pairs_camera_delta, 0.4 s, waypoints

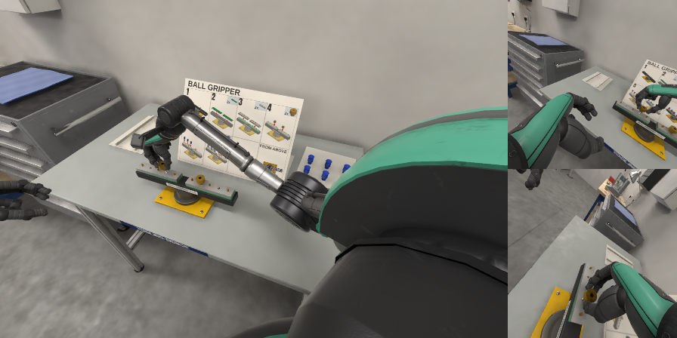R -271 -14 638, -1 72 69, -88 -34 34, 19, tips 14 29 124, 24 63 126, 6 64 125, -10 43 56, -22 42 51. L -462 73 466, 65 20 73, 51 60 -61, 40, tips 15 -19 124, 24 -75 125, 7 -74 125, -10 -40 66, -22 -39 59. Base. Head -42 43. Camera 568, 2 -72 -70

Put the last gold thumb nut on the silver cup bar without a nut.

R: position x=+1 y=+7 z=+8 rotation rx=+0.5 ry=-0.7 rz=+0.8 grip=-14 thumb thumb_x=+1 thumb_y=+12 thumb_z=-3 index index_x=-1 index_y=-5 index_z=-2 middle middle_x=+0 middle_y=-4 middle_z=-1 ring ring_x=+0 ring_y=+0 ring_z=+0 little little_x=+0 little_y=+0 little_z=+0 | L: position x=+0 y=+0 z=+0 grip=+1 thumb thumb_x=+0 thumb_y=+0 thumb_z=+0 index index_x=+0 index_y=+0 index_z=+0 middle middle_x=+0 middle_y=+0 middle_z=+0 ring ring_x=+0 ring_y=+0 ring_z=+0 little little_x=+0 little_y=+0 little_z=+0 | base forward=+0 left=+0 turn_left=+0.0 | head pan=+0.2 tilt=-0.1
